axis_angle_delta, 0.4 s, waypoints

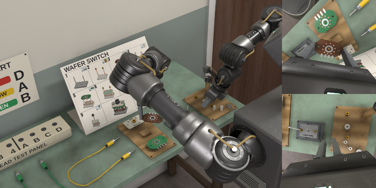R 512 -100 78, 42 14 -90, 32 -95 0, 20. L 566 143 94, 0 0 -100, 75 66 0, 83. Base. Camera -419 842 1120, 67 -44 -60, -58 -81 -6

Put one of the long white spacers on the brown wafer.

right position: -1.4 -7.5 -2.3; rotation: -0.14 0.30 -0.94 2.9
left position: -0.6 -5.1 2.1; rotation: 0.00 0.00 -1.00 49.7; gripper: 8.0
base: 0.0 0.0 0.1
